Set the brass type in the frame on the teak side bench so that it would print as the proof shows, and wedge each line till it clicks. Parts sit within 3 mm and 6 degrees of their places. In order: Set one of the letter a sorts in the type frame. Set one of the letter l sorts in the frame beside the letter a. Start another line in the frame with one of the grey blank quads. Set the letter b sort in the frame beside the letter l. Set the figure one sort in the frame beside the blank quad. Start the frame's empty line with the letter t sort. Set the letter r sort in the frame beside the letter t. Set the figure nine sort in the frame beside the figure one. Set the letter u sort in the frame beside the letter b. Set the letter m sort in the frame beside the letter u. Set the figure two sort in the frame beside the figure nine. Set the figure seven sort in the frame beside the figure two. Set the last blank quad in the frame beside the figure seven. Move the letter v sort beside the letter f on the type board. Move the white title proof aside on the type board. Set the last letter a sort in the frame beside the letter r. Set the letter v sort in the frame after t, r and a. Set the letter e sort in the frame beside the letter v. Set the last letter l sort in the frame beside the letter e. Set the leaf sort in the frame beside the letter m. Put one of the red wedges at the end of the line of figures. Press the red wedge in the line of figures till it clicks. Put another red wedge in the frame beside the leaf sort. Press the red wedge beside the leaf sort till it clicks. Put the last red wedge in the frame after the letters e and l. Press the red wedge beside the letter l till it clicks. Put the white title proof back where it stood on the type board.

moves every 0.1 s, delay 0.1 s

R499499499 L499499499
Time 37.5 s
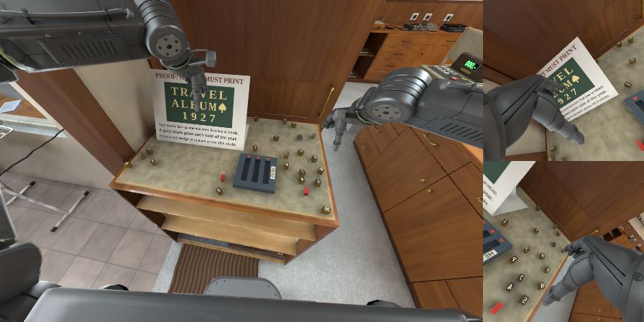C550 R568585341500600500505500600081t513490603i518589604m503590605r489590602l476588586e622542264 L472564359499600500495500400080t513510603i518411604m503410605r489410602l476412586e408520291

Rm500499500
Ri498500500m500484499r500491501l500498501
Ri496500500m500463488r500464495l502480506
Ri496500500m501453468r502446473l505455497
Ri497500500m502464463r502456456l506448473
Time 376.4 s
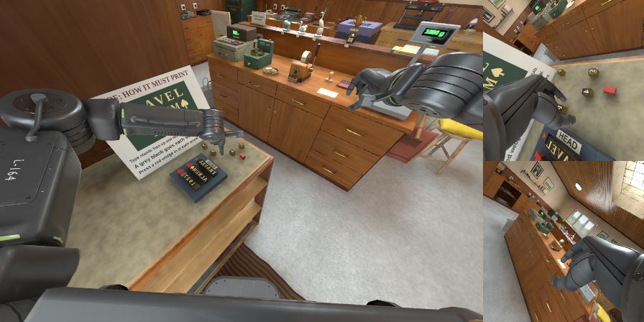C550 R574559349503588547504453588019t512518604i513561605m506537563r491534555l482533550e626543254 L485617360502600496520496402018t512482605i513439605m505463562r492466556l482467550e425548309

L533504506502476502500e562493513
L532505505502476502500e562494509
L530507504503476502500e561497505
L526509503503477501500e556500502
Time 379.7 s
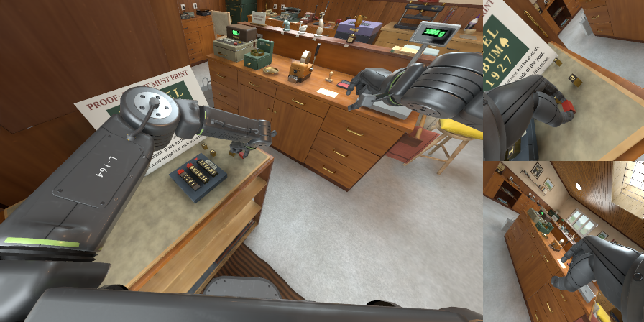C550 R574559348502588547504453588019t512518604i513561605m506537563r491534555l482533550e625543254 L502627363500600500566500425007t512474604i513446605m506463557r492466551l483467547e457549312

L493473499500508500500m500500498r500500498l500500498e490475498
L488475499499515500500
L480480499499520499500m500500498r500500498l500499498
L474484499498523499500
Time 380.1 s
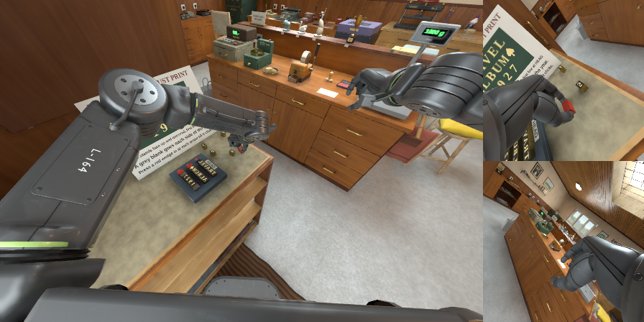C550 R574560349502588547504453588019t512518604i513561605m506537563r491534555l482533550e625543254 L499619363500600500556500417007t512474604i513446605m506463555r492466549l482467545e451541311

L470487499498524499500
L469489499498524499500m500499498r500499499l500499499
L468491498498524498500
L468493497499524498500
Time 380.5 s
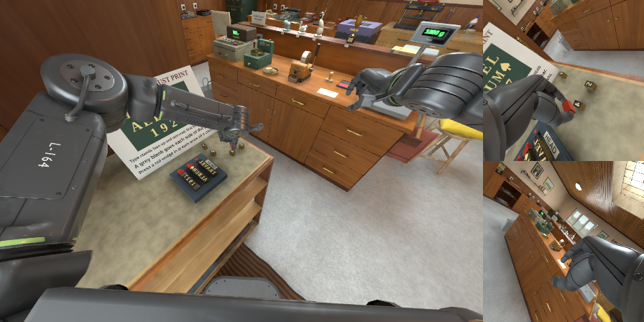C550 R574560349502588547504453588019t512518604i513561605m506537563r491534555l482533550e626543254 L490615363501600497532497405008t512474604i513446605m506462553r492466548l482465543e436537309

L467494497499524498500
L468495496500524499500t502486496r499499499
L468496496500524499500e454505484
L468497495500524499500e453511482
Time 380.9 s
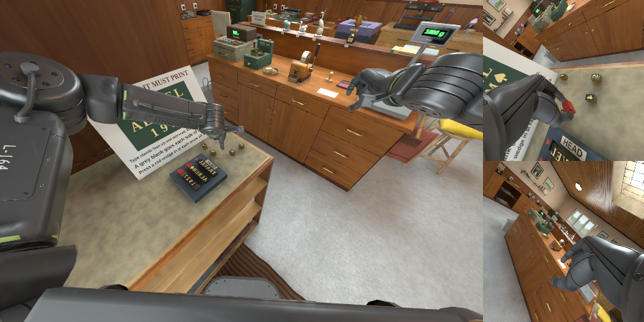C550 R574559349502588547504453588019t512518604i513561605m506537563r491534555l482533550e626543254 L480614362501600497506496400008t513474604i513446605m506462552r491465547l482465543e421536305

L469498494501524499500
L470499493501524499500
L471499492501523499500e464510480
L473500491501523500500e465513479
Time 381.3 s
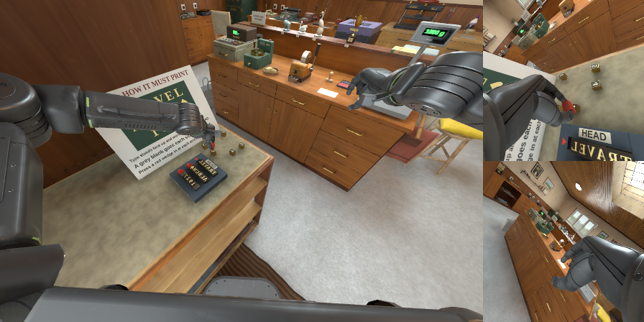C550 R574559349502588547504453588019t512518604i513561605m506537563r491534555l482533550e626543254 L470613360501600497479497402008t513474604i513446605m506462552r491465547l482465543e407539299

L474502490502524500500
L476504488502524500500
L478506487502524500500
L481507487502524500500e480513484
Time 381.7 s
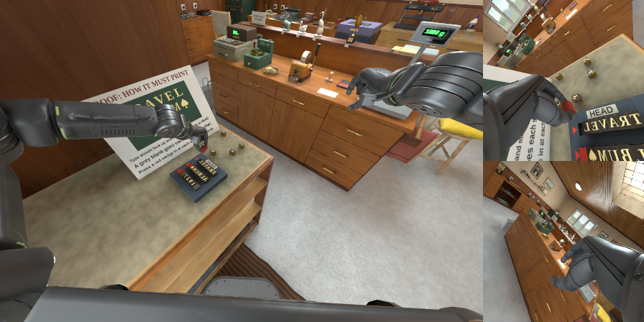C550 R574559349502588547504453588019t512518604i513561605m506537563r491534555l482533550e626543254 L463614357500600498454499411008t513474604i513446605m506462552r491465547l482465543e398543292

L485510488502524500500e483517487
L489512490501522500500e488515491
L493510493501516500500
hold
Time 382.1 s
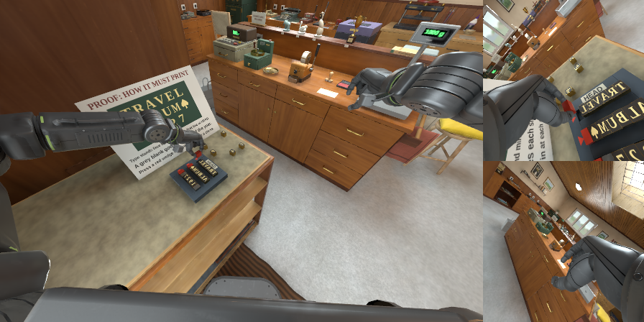C550 R574559349502588547504453588019t512518604i513561605m506537563r491534555l482533550e626543255 L459618354500600500434500425008t513474604i513446605m506462552r491465547l482465543e393547288

hold
hold
hold
hold
L500507499497500503500
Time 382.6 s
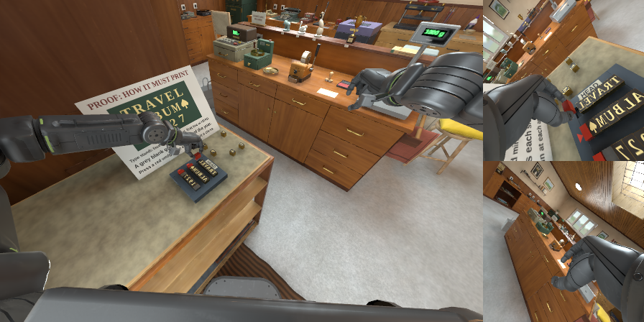C550 R574559349502588547504453588019t512518604i513561605m506537563r491534555l482533550e626543255 L458619354500600500431500427008t513474604i513446605m506462552r491465547l482465543e393548288

L501513498495500506500
L501515498
L501512499
L501507500500500501500
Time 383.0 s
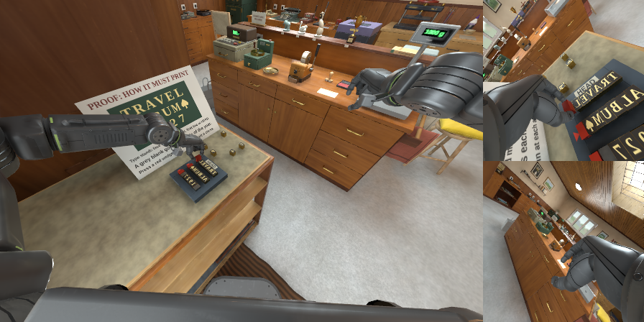C550 R574559349502588547504453588019t512518604i513561605m506537563r491534555l482533550e626543254 L458623354495600496432493427008t513474604i513446605m506462552r491465547l482465543e395548290

L501504500502500499500
L499504499505500496500
L498505497506500494500
L497505496505500495500
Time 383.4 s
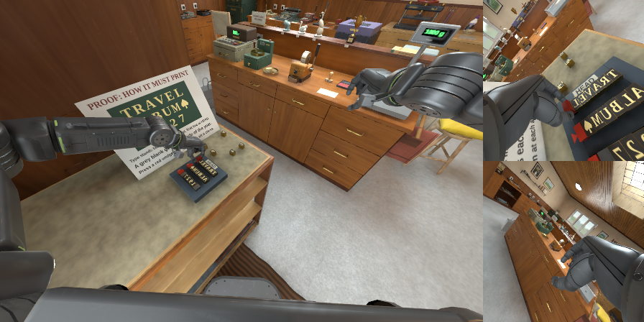C550 R574559349502588547504453588019t512518604i513561605m506537563r491534555l482533550e626543254 L458625354498600499431498427008t513474604i513446605m506462552r491465547l482465543e394550290

L498505497
hold
hold
hold
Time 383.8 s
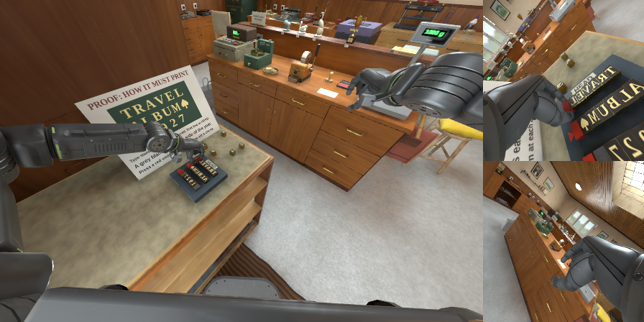C550 R574559349502588547504453588019t512518604i513561605m506537563r491534555l482533550e626543254 L458626353500600502431502427008t513474604i513445605m506462552r491465547l482465543e393551289

hold
hold
Lt501493498i501508498
Lt500501500i500501500
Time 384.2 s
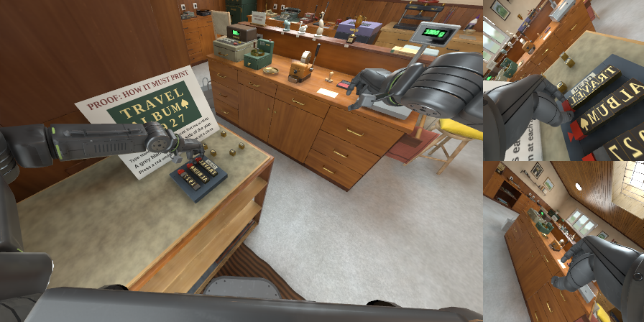C550 R574559349502588547504453588019t512518604i513561605m506537563r491534555l482533550e626543254 L458626353501600502431502427008t513474604i513445605m506462552r491465547l482465543e393551289

Li500499500
Lt500501500i500498500
Lt500502500i500498500
Lt500503500i500498500
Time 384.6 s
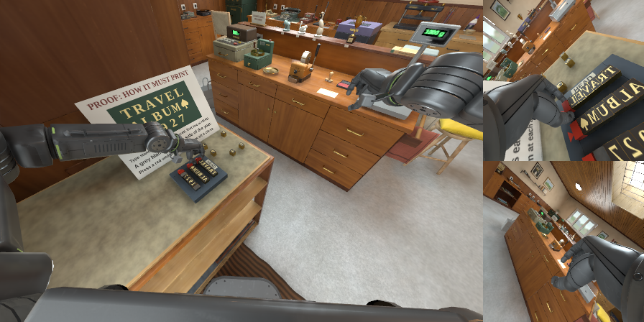C550 R574559349502588547504453588019t512518604i513561605m506537563r491534555l482533550e626543254 L458626353500600502431502427011t513476604i513442606m506462552r491465547l482465543e393551289

Li500498500
Lt500503500i500499500m500501504r500502502l500501502
Lm500501505r500501505l500502504
Lm500500505l501502504
